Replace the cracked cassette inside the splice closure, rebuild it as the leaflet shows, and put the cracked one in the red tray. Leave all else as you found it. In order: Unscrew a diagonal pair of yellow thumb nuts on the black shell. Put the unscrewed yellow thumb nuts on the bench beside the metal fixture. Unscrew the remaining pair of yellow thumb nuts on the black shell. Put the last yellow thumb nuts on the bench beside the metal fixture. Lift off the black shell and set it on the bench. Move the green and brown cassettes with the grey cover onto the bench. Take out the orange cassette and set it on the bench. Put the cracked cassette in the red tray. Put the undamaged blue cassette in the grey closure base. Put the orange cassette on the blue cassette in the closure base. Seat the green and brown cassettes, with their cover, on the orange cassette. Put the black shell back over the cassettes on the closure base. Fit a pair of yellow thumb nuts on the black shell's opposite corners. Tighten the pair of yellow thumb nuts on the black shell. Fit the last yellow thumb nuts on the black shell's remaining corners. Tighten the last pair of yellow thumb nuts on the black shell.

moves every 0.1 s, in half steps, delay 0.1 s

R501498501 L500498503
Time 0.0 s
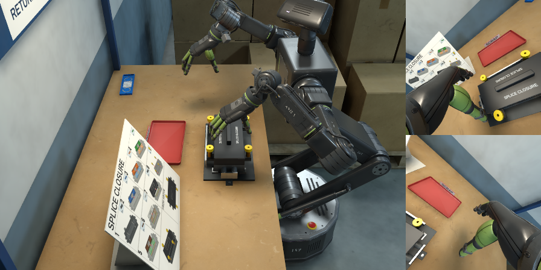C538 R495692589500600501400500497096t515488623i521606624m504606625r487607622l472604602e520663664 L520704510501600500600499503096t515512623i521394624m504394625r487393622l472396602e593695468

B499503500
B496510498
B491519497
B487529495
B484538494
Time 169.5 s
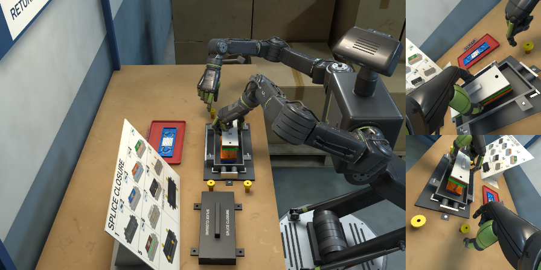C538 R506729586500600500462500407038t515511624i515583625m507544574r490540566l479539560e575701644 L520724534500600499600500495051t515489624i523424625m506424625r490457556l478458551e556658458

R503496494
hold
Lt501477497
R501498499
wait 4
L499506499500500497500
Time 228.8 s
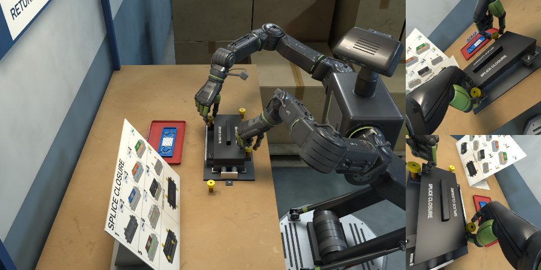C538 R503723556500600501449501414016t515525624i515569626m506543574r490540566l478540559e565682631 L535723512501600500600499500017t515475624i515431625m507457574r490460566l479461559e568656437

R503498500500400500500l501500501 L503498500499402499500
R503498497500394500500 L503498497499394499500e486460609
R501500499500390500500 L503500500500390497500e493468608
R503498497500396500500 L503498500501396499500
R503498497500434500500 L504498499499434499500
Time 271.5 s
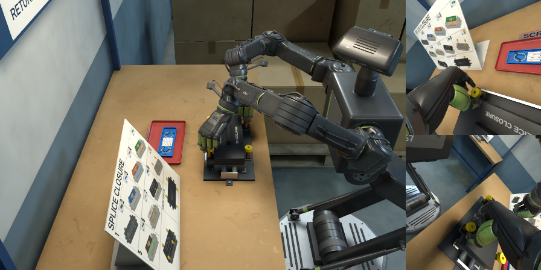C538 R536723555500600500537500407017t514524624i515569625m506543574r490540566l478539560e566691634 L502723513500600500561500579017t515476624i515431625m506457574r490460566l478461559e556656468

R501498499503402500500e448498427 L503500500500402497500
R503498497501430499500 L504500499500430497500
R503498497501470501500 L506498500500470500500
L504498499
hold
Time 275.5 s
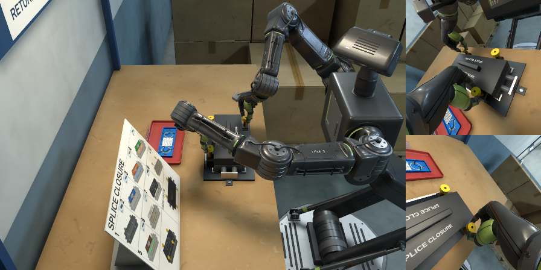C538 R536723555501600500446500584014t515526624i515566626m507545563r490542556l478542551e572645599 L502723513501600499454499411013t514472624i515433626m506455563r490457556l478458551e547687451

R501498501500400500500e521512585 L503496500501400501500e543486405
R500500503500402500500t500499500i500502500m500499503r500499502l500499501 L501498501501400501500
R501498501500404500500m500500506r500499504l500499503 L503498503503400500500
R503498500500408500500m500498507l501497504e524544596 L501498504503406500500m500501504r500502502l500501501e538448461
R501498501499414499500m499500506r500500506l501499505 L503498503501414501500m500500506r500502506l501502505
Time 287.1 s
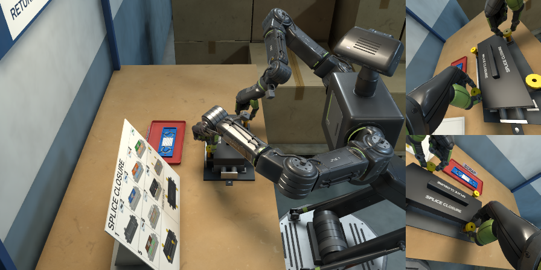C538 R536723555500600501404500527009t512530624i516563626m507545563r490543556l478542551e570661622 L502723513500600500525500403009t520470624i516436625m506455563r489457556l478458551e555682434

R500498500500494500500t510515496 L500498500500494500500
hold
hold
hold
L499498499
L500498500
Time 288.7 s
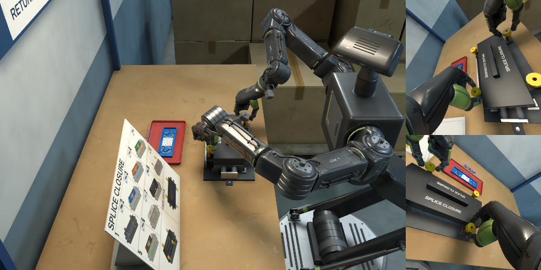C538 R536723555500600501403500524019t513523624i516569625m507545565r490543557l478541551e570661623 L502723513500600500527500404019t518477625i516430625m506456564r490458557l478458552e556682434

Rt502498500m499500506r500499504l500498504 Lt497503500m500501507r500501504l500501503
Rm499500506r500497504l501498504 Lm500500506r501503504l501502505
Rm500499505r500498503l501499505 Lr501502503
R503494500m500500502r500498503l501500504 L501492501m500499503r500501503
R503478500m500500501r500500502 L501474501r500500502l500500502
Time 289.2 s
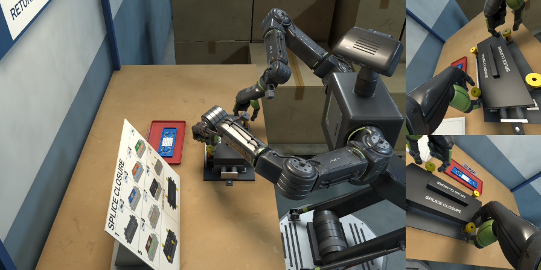C538 R536723555500600501403500524023t515521624i515573625m506544573r490539563l479538558e570661623 L502723513500600500527500404023t515480625i515427625m506457573r491461563l479461558e556682434

R501458504m500500501 L506452497500496500500r500500502
R502444518r500501501 L520440483500478500500r500500502
R503440537r500501501 L535440464500456500500r500499501
R504452571500498500500 L553456443500430500500r500499501e574448436
R501468599 L567474429500412500500
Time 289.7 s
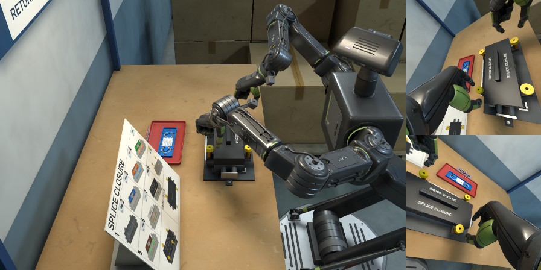C538 R536711560500600501403500524023t515521624i515573625m506544574r490540565l479539559e575659627 L507711508500600500549500413023t515480625i515427625m506456574r490460566l478461560e561676429

R503478609499498499500e570540588 L574484424500406500500
R501482602e567542574 L571486424499404499500
R501486579500498500500e554536553 L569486424499404499500
R501490551e536524532 L563486427499410499500
R500494523 L549488442499430499500
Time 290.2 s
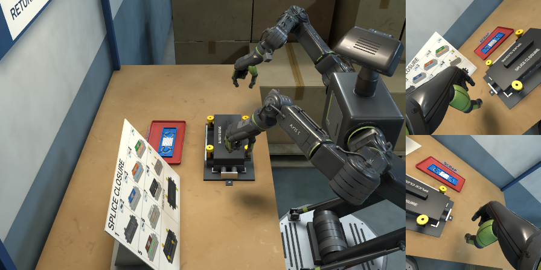C538 R537706586501600499402501522023t515521624i515573625m506544574r490540566l479539559e594670649 L528706485500600500600500491023t515480625i515427625m506456574r490460566l478461560e586665413

R500498506 L534492460499452499500
L517498480500476497500
hold
hold
hold
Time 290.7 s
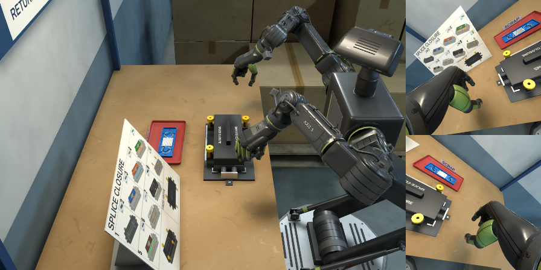C538 R537706587501600500402501522023t515521624i515573625m506544574r490540566l479539559e595670649 L532706479500600500599500513023t515480625i515427625m506456574r490460566l478461560e588663412

hold
hold
hold
hold
hold
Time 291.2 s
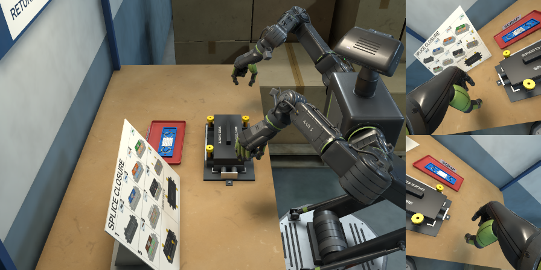C538 R537706587501600500402501522023t515521624i515573625m506544574r490540566l479539559e595670649 L532706479501600500599499513023t515480625i515427625m506456574r490460566l478461560e588663412

hold
hold
hold
hold
hold
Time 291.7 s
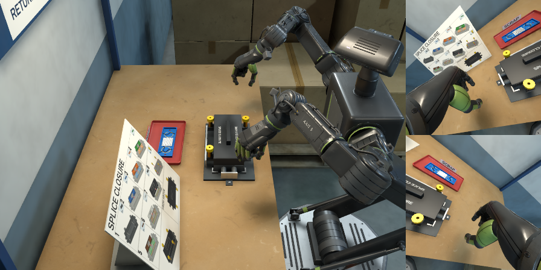C538 R537706587501600500402501522023t515521624i515573625m506544574r490540566l479539559e595670649 L532706479501600500599499513023t515480625i515427625m506456574r490460566l478461560e588663412

done
